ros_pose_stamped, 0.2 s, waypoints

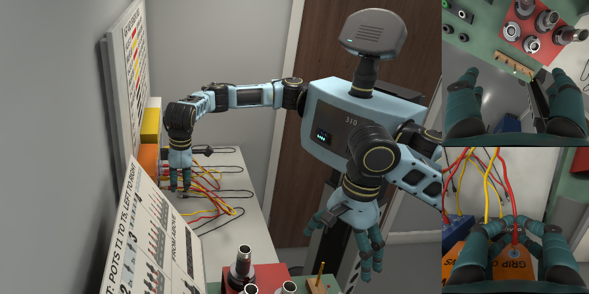R 561 -190 1071, 2 -1 -100, 44 90 0, 1, tips 19 -8 130, 19 9 129, -19 11 130, -19 -13 131. L 472 271 1175, 0 0 -100, 0 -100 0, 112, tips 19 66 131, 19 -66 131, -19 -66 131, -19 66 131. Base. Camera 952 484 1646, -54 -68 -49, -80 60 5
right_pose: {position: {x: 0.5609, y: -0.1902, z: 1.0712}, orientation: {x: 0.227, y: 0.974, z: -0.004, w: 0.012}}
right_gripper: {position: 0.0007}
right_thumb: {thumb_x: 0.0188, thumb_y: -0.0083, thumb_z: 0.1298}
right_index: {index_x: 0.0186, index_y: 0.0085, index_z: 0.1294}
right_middle: {middle_x: -0.0186, middle_y: 0.0111, middle_z: 0.1304}
right_ring: {ring_x: -0.0186, ring_y: -0.0126, ring_z: 0.1306}
left_pose: {position: {x: 0.4715, y: 0.2706, z: 1.1749}, orientation: {x: 1.000, y: 0.000, z: -0.001, w: 0.000}}
left_gripper: {position: 0.1117}
left_thumb: {thumb_x: 0.0186, thumb_y: 0.0661, thumb_z: 0.1310}
left_index: {index_x: 0.0186, index_y: -0.0661, index_z: 0.1310}
left_middle: {middle_x: -0.0186, middle_y: -0.0661, middle_z: 0.1310}
left_ring: {ring_x: -0.0186, ring_y: 0.0661, ring_z: 0.1310}
base: {forward: 0.0000, left: 0.0000, turn_left: 0.000}

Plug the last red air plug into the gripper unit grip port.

right_pose: {position: {x: 0.5667, y: -0.1935, z: 1.0716}, orientation: {x: 0.235, y: 0.972, z: -0.003, w: 0.015}}
right_gripper: {position: 0.0001}
right_thumb: {thumb_x: 0.0189, thumb_y: 0.0014, thumb_z: 0.1254}
right_index: {index_x: 0.0186, index_y: -0.0062, index_z: 0.1223}
right_middle: {middle_x: -0.0186, middle_y: -0.0076, middle_z: 0.1222}
right_ring: {ring_x: -0.0186, ring_y: 0.0062, ring_z: 0.1225}
left_pose: {position: {x: 0.4714, y: 0.2706, z: 1.1749}, orientation: {x: 1.000, y: 0.000, z: -0.001, w: 0.000}}
base: {forward: 0.0001, left: 0.0000, turn_left: 0.000}
